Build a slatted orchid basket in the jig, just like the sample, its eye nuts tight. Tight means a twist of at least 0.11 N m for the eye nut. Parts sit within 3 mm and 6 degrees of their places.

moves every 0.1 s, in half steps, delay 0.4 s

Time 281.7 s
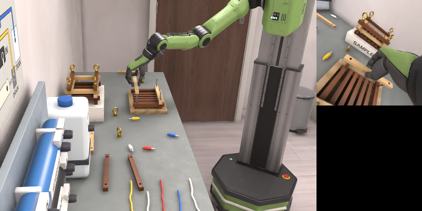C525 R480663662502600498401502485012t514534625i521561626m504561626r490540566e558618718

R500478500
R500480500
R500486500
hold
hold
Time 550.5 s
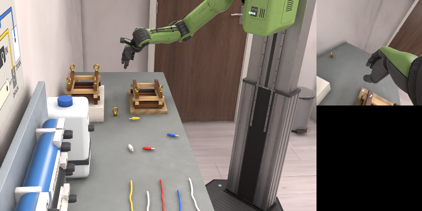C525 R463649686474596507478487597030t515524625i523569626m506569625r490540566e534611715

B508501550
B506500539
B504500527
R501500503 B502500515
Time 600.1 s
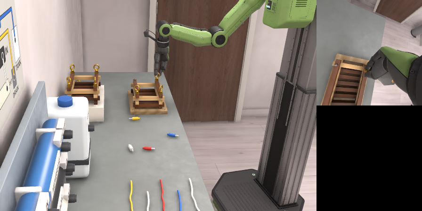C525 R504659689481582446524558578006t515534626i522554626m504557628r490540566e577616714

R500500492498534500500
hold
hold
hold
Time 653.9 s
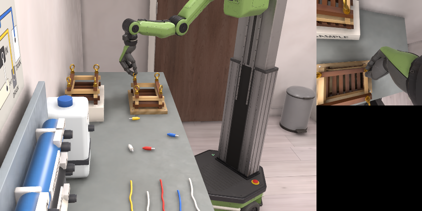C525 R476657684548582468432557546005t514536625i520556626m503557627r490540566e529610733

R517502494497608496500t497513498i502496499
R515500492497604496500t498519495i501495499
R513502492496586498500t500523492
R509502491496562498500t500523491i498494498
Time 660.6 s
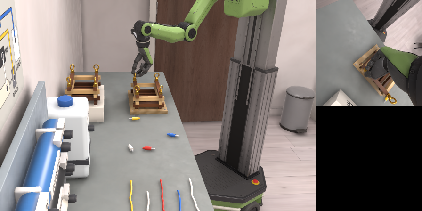C525 R478658685447581475576558528005t515535626i521554625m503556628r490540566e539616730

R493500489504608497500
R491500491504608497500
R491500495506608499500
R490500497504610500500
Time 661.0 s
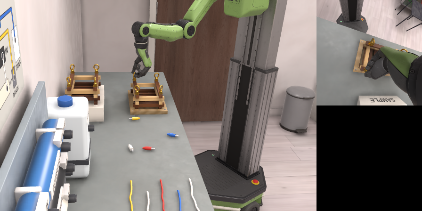C525 R478658684446583516578556471005t515535625i521554625m503556628r490540566e536611726

R490500499502612502500
R488500501502612502500
R488500503502612502500
R487500505502614500500
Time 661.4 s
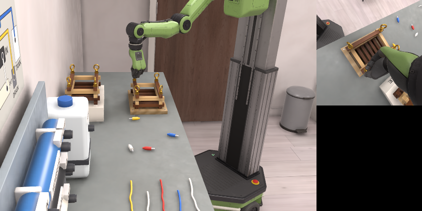C525 R478658682477582552536557426005t516535626i521554625m503556628r490540566e530603722

R491500509502614498500
R493500511504612498500
R495502511504612497500
R497502512504612498500
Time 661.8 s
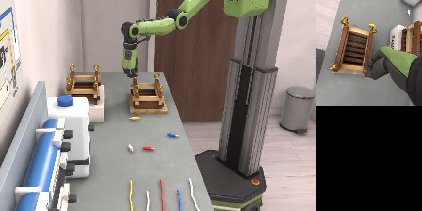C525 R477658682522582553470558424005t515535626i521554625m503556628r490540566e526599723

R501500512502612500500
R505500513502610502500
R507500511500608502500
R509500509500608500500
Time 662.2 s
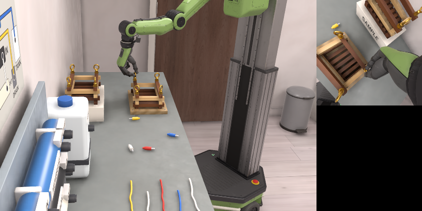C525 R476658683555581522424559471005t515535626i521554625m503556628r490540566e525601727

R511500507498608500500
R513500506498606500500
R514500502496606500500
R514500500496606500500
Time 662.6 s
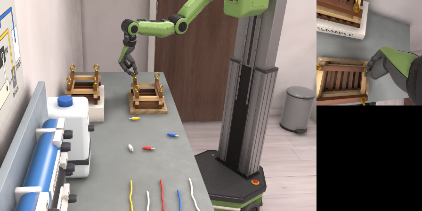C525 R476658684552582476426558535005t515535626i521554625m503556628r490540566e528608732

R514500498496606498500
R515500496496604498500
R513500494496602498500
R511500493496586498500
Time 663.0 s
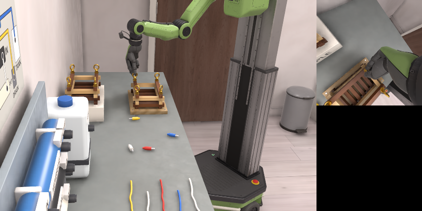C525 R476658685519581445472558576005t515535626i521554625m503556628r490540566e534615736

R509500493496562498500
R505500495498534498500
hold
hold
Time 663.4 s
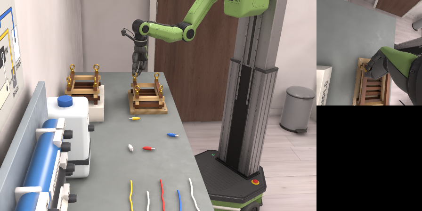C525 R477658685476580445533560573006t515535626i521554625m503556628r490540566e538617735

R500500496
Rt498504499i500501500m501493497
R502498498498496502500t499501500i501500500m500498499
R502496500498492502500t500499500i500501500m500501500
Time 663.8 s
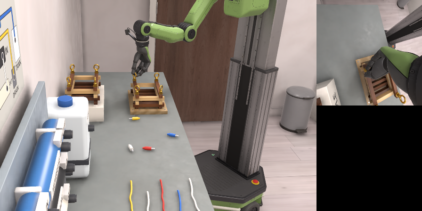C525 R477658685462580454554560560006t515535626i521554625m503556628r490540566e539617733

R503490506498488504500t500499500i499501500m499503500
R505486511499480506500t500498499i499502499m499504500
R501490512502460504500t500496500i499504500m499505500
R493494509503438504500t500492499i501510500m501510499
R485496504506416503500t500495499i502508500m502507498
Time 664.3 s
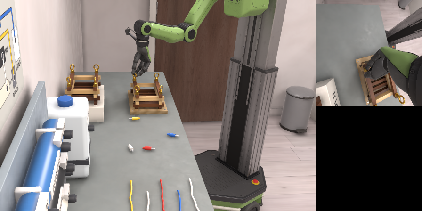C525 R478657685463580452551561561008t515533626i521556626m503556627r490540566e540618734

R482498500508402501500t500498499i503505500m503504498
R480500496508394499500i502502500
R481498494506394499500m502500500
R483498492504394498500
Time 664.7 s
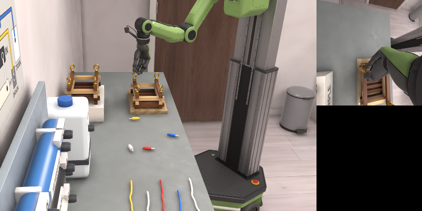C525 R478655687475579443530562573018t515529626i520561625m502563627r490540566e540619736

R485500488502392498500t500501500
R488500486502392498500
R490500483500390496500
R494500481500390496500
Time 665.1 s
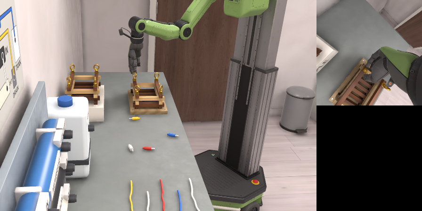C525 R476655686519582445472558577025t515527625i523566625m506567625r490540566e533614736

R498500480498388498500
R502498482496388500500
R508498483496386502500
R512498483496386503500
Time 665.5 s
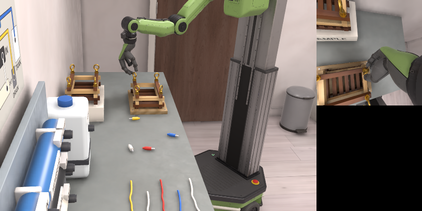C525 R474655684553581477427558535024t515527625i523566625m506567626r490540566e526606732

R514500486496386503500
R518498488498384502500
R519500490498384500500
R521500494500384498500
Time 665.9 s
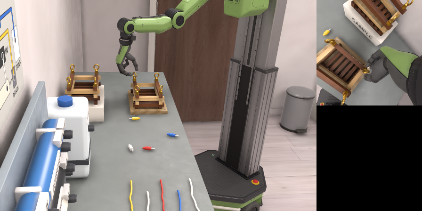C525 R475655682554581523425559470024t515527625i523566625m506567626r490540566e523598726

R520500498500386496500
R520500504498386498500
R519500508496388500500
R516500514494390501500
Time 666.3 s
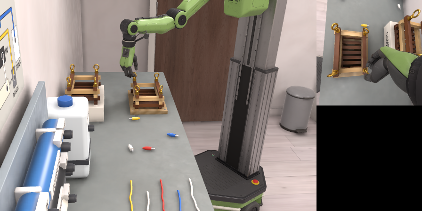C525 R477655681519582554473557422024t515527625i523566625m506567626r490540566e526598722

R512498518494390503500
R510500519496392503500
R506502519498392504500
R500502520497392506500
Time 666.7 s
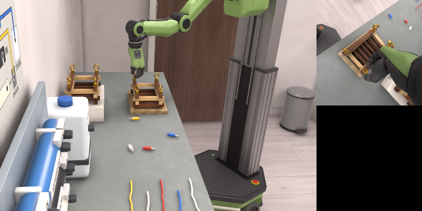C525 R479655681474583549540556427024t515527625i523566625m506567626r490540566e531603722

R496502520497396506500
R492506517499412506500
R489510511499430506500
R487514505502450504500
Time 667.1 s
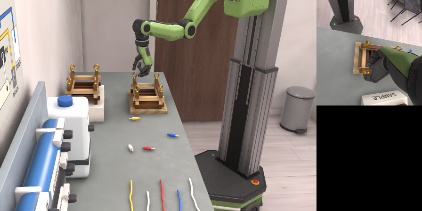C525 R481655683446583512579555475024t515527625i523566625m506567626r490540566e538612726

R488514499502470502500
R490508497500486500500
R496504500500496500500
hold
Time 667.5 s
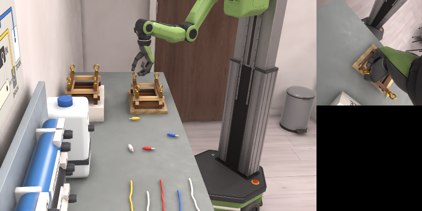C525 R479656685446581475576559527024t515527625i523566625m506567626r490540566e541617731

hold
Rt501507500i498493500m498493500
Rt501512500m497492501
Ri499493500m498491500
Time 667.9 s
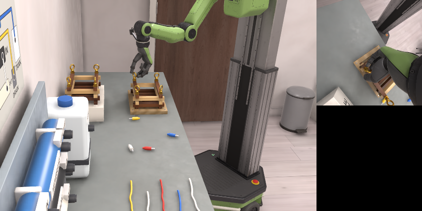C525 R478658684450580468571559538024t515527625i523566625m506567626r490540566e540616731

Rt500509499i499493499m500492499
Rt500512498i500495500m501489498
Rt500516496m501489497
Rt500519494i500496500m501487495
Rt499518493i499494499m501486492
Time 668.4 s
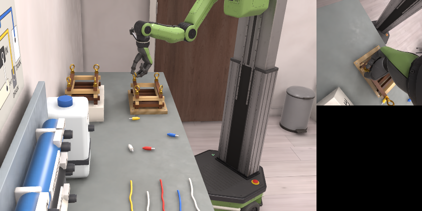C525 R478658684450580468571560538011t516534625i521559625m504560627r490540566e540617732

Rt497517494i499492498m500488493
Rt496517493i499490497m499490494
hold
hold
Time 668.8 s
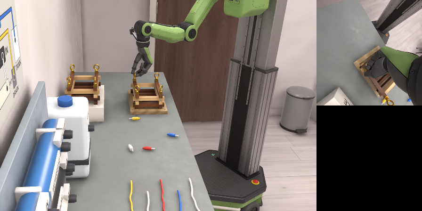C525 R478658685450580468571559538005t517536626i521557626m504555627r490540566e540616731

R498500496500518500500
R499500494500540498500
R497500492500570498500
R497500488500592496500
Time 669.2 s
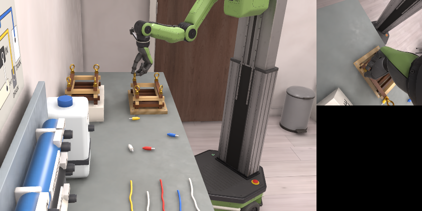C525 R478658685450581468571559538004t516534626i520555626m503552624r490540566e540617732

R497500488502604496500
R495500487502608496500
R491500489504610497500
R489502491504610499500
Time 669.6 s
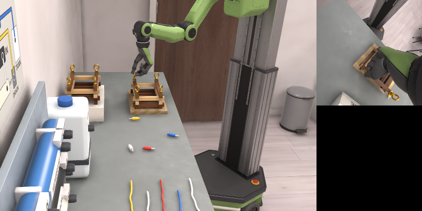C525 R478658685445582483580558517004t515534625i520554626m503552624r490540566e539615730

R487502492504610499500
R487502494504610499500
R486502498504610500500
R486502500502612502500
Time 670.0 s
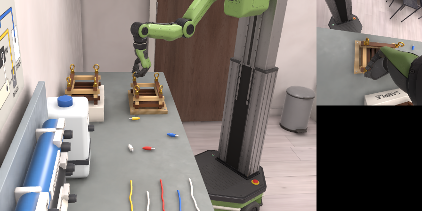C525 R479658683452583527571556457004t516535625i520555626m503551624r490540566e535609724

R488502503502614502500
R487500506502614502500
R489502509502614500500
R491502511502614498500
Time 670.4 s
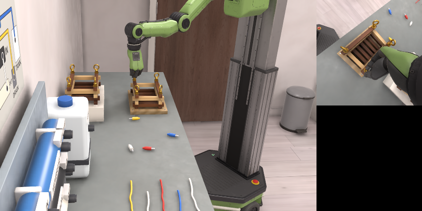C525 R478658682487582556521557421004t516534625i520555626m503551624r490540566e529601722

R490502513504614498500
R492502513504614497500
R496502514504612498500
R500500514502612500500
